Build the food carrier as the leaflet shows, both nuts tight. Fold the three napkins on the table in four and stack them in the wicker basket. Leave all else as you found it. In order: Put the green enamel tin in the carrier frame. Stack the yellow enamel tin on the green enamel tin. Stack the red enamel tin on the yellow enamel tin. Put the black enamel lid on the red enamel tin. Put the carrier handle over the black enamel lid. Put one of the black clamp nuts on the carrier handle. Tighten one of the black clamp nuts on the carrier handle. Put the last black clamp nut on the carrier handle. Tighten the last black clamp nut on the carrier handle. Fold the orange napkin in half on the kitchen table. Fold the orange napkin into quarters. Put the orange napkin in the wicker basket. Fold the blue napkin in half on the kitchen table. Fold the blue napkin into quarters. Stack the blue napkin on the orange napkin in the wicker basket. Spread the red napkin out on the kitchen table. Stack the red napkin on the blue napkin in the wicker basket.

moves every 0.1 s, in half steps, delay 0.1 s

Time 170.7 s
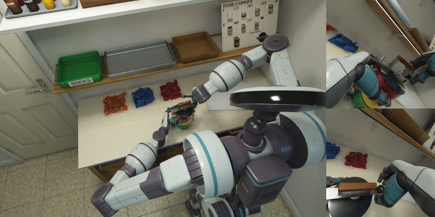C555 R547757444500600500518500598043t521527653i534590654m509589654e644661455 L521778432585526546547500412111t522504654i529372654m506374655e430741290

R502498499499402503500
R502498499499404503500e604476469
R504500501497426503500
R503498503498450505500
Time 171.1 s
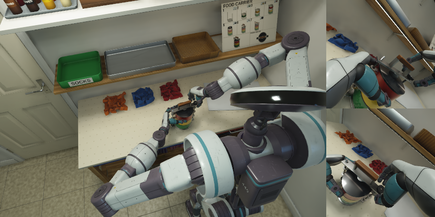C555 R548757443502600501449500586043t521527653i534590654m509589654e664655450 L521778432585526546547500412111t521504654i529372654m506374655e430741289

R501498502498474505500e528492488
hold
hold
Rt500501500i500499500m500498500 Lt500488502i501507502m499505501
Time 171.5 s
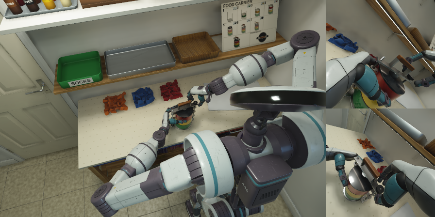C555 R548756444500600501424500565043t521527653i534590654m509589654e671652448 L521778432585526546547500412111t521504654i529372654m506374655e430741290

Rt500504500i500496500m500495500
hold
Rt500504500i500496500m500495500
Rt500503500i500496500m500495500
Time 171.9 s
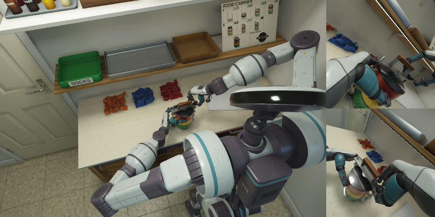C555 R548756443500600500425500566035t522530653i534586654m509585654e671653448 L521778432585526546547500412111t521504654i530372654m505374655e430741290

Rt500503500i500496500m500495500
Rt500503500i500496500m500495500
Rt500504500i500496500m500495500
Rt500499500i500496500m500495500
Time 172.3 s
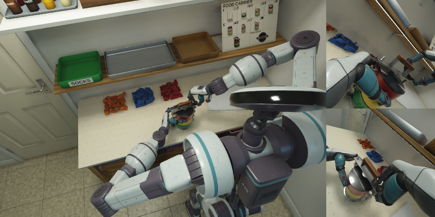C555 R548756443500600500425500566027t522533653i534581654m509579654e671653448 L521778432585526546547500412111t521504654i530372654m505374655e430741290

Ri500495500m500495500
Ri500495500m500500499
Ri500495500m500501499
Ri500495500
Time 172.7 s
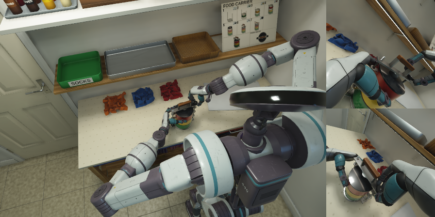C555 R548756444500600500425500566025t522532653i534576655m509577655e671653448 L521778432585526546547500412111t521504654i530372654m505374655e430741290

Rt500506499i500498499m500496499
Rt501514497i499495498m499493498
Rt501517496i498494497m499491497
R502500499500502500500t501517496i498492497m499491497
R502502499500516500500
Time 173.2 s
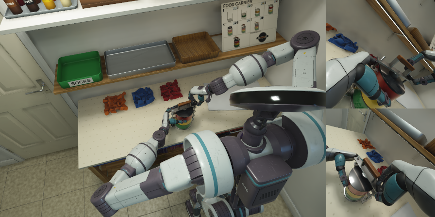C555 R548757443500600500425500566021t522534653i534575654m509576654e671653448 L521778432585526546547500412111t521504654i530372654m505374655e430741290

R500502500500530500500t501517496i499491497
R500502500499536498500t501519495i499490497m500490496
R500502500501536497500t502522494i498489497m500488496e464508513 Li500508502m501506500
R500502500502538499500t502524493i498488496m499487495
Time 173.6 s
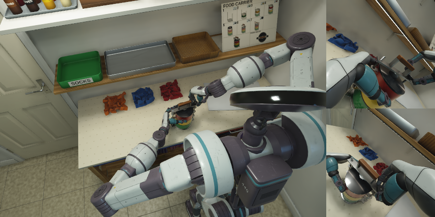C555 R548757443500600500440500580020t521535653i534574654m509576654e668656449 L521778432585526546547500412111t521504654i530372654m505374655e430741290

R500502500500538500500
R500502500500538500500e458506513
R500502500501536497500
R500502500501536497500
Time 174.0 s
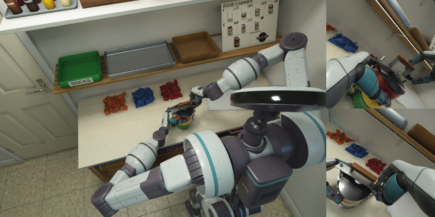C555 R548757443499600500461500592019t521535653i534574654m508576654e661657452 L521778432585526546547500412111t521504654i530372654m506375655e430741290

R499502498499538498500
R500502500500538500500e455508510
R499502498500538500500
R499500498501538497500
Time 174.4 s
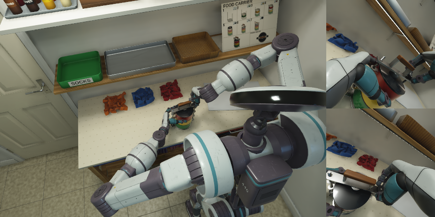C555 R548757444499600500490500599019t521535653i534573654m508576654e652659454 L521778432585526545547500412111t522504654i530372654m506375655e430741290

R497500499501536497500
R497502499499536498500e458510507
R497500499500538500500
R497500499500538500500
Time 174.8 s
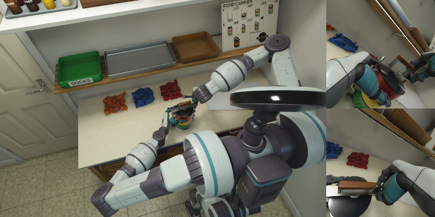C555 R548757444500600500513500599019t520535653i534573654m508576654e644662455 L521778432585526545547500412111t521504654i530372654m506375655e430741290

R497502499499536498500
R497502499499536498500t504523493i498490497m500486494e463514503
R497500497499536498500
R497500497500522500500
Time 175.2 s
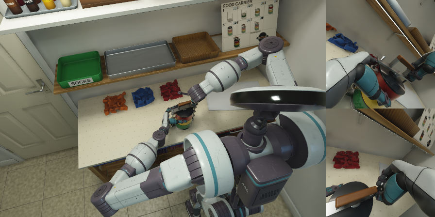C555 R548757444500600500540500592019t521536653i534573654m508576655e637665456 L521778432585526545547500412111t521504654i530372654m506375655e430741290

R497502497500508500500
hold
hold
Rt502512497i499494498m500492497
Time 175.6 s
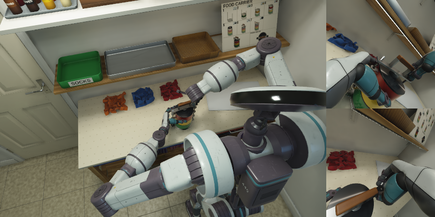C555 R548757444500600500549500587019t521536653i534574654m508576655e635667456 L521778432585526545547500412111t521505654i530372654m506375655e430741290

Rt499500500i500499500m500499500
Rt500499500i500501500m500501500
hold
Rt500499500i500501500
Rm500500499
Rt500495500i499505500m500504500 Lt501487502i499507502m499505501
Rt501492500i500511499m500510499
R498500501t501491500i499513499m500513499
